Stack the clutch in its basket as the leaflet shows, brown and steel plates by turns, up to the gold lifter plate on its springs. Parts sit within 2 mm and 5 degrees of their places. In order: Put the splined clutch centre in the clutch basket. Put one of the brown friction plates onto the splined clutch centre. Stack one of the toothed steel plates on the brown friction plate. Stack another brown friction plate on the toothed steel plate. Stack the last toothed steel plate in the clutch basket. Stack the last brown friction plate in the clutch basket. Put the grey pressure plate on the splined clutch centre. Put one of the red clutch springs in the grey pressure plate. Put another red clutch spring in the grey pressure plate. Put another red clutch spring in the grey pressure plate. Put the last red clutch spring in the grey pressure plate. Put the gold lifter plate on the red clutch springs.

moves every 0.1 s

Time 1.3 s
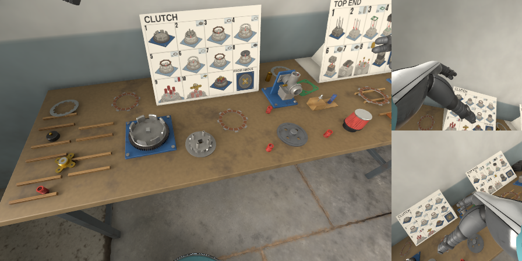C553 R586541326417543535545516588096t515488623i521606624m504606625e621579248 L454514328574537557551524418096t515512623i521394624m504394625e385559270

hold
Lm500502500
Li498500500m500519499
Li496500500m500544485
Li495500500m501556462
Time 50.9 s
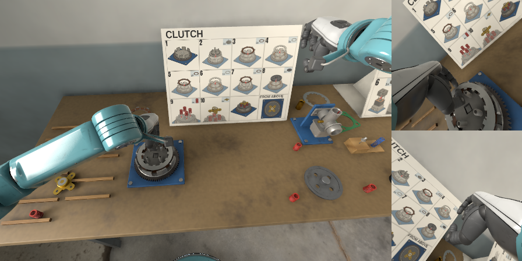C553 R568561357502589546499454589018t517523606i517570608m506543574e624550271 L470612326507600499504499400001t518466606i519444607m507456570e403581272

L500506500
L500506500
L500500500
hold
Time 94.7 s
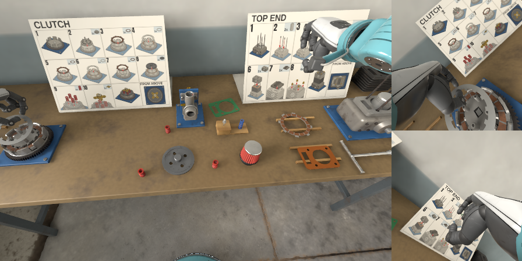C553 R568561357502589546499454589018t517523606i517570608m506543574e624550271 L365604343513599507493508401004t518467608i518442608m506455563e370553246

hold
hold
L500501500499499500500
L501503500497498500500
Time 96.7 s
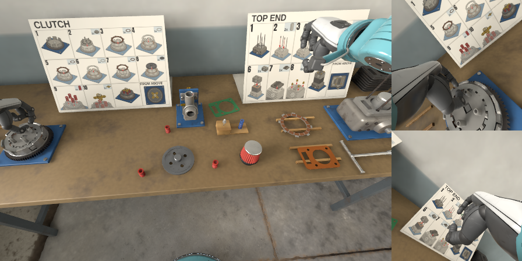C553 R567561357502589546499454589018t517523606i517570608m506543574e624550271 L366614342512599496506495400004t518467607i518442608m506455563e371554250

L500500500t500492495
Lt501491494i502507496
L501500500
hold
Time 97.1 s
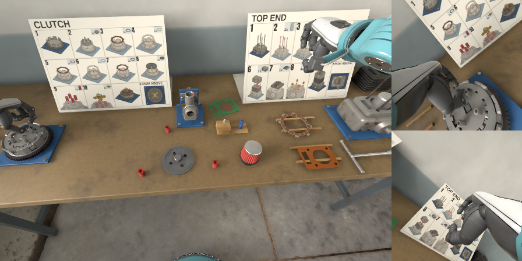C553 R568561357502589546499454589018t517523606i517570608m506543574e624550271 L366614341512599496506495400004t518467607i519442608m506455563e371554249

L501500500
hold
Lt500493496i500506497
Lt500497499i500502499
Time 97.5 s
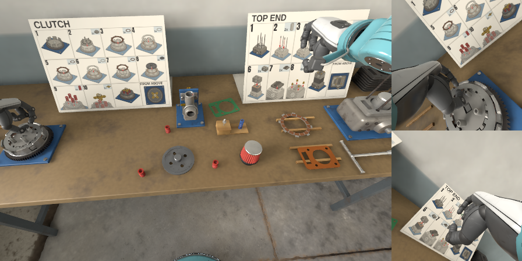C553 R568561357502589546499454589018t517523606i517570608m506543574e624550271 L366614341512599496506495400004t518467607i519442608m506455563e371554249

Lt500501500i500499500
L501500501
Lt500503500i500498500
Lt500503500i500497500
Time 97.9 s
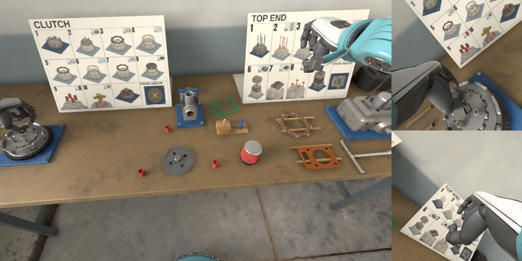C553 R568561357502589546499454589018t517523606i517570608m506543574e624550271 L366613342512599496506495400006t518469607i519441607m506455563e371554250

Lt500506501i500492501m500500501
Lt500504499i499490500m500501505
Lt499502499i498490500m500502507
Li498495500m500502508
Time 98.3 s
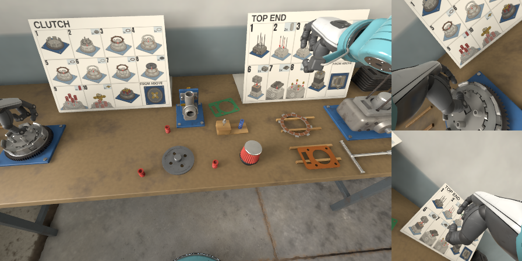C553 R568561357502589546499454589018t517523606i517570608m506543574e624550271 L366614342512599496505495400014t518473607i518432608m506456567e371554250

Li499501500m500500506
Lm500500505
hold
L500501501
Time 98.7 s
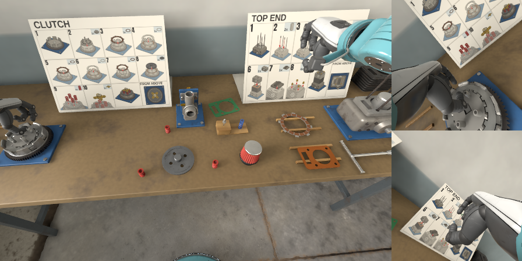C553 R567561357502589546499454589018t517523606i517570608m506543574e624550271 L366614342512599496505495400013t517473606i518433607m506457574e371554250

L500502503
L500501508
L499500512
L499502510
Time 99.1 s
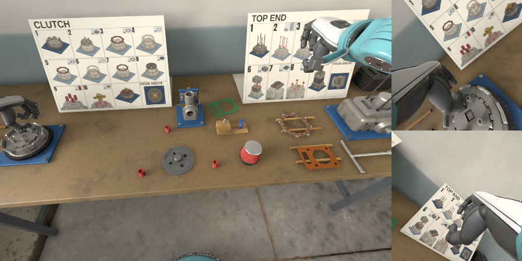C553 R568561357502589546499454589018t517523606i517570608m506543574e624550271 L366614345512599496505495400013t517473606i518433607m506457574e373555253

L500504506
L500503503
hold
hold
hold
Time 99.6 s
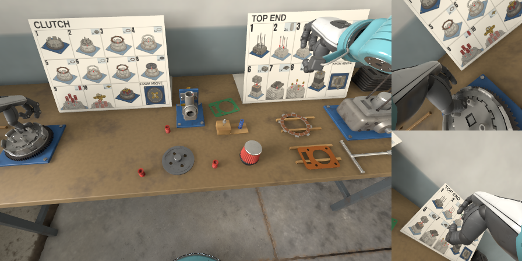C553 R567561357502589546499454589018t517523606i517570608m506543574e624550271 L366615346512599496505495400013t517473606i518433607m506457574e374556255

R501506500498495499500 L500490500
R502513499497489498500 L501480500501500500500
R504519499496485497500 L508474499503499501500
R505522499495483496500 L517474498505499502500
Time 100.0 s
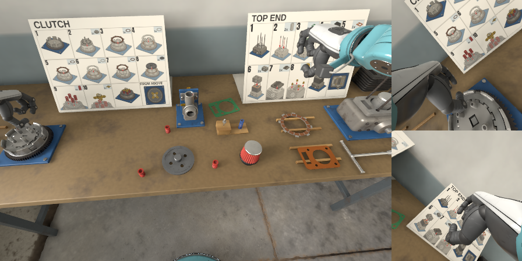C553 R568565357499590543489457590018t517523606i517570608m506543574e626549268 L366610346512599497506496400013t517473606i518433607m506457574e373554253

R504522500494482496500 L528473498508498503500
R504522500494482496500 L539473498511497504500
R504522499495483496500 L546474498513497504500
R504523499495483496500 L548476498514497504500
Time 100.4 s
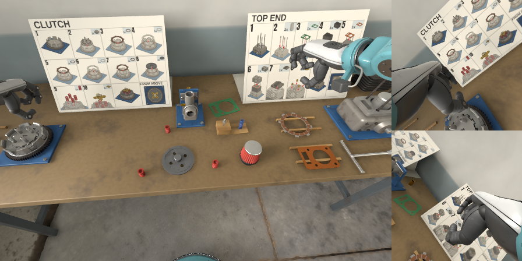C553 R570576356495594534461467586018t517523606i517570608m506543574e628548264 L382597346505599513509512401013t517473606i518433607m506457574e369550245

R504523500494482496500 L550480498514497505500
R504523500494482496500 L551485498514497505500
R503522500495482496500 L552490498515497505500
R503523499495482496500 L550494498514497505500e508517513
